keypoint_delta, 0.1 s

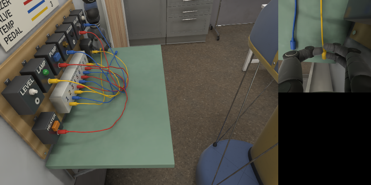R -310 584 1060, -7 99 9, -100 -7 -7, 3, tips 0 -16 158, 15 5 159, -15 14 160. Base. Camera 1410, -6 67 74, 100 9 0

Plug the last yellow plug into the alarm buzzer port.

R516486499496500500505501501t500512494i500491495m500489495
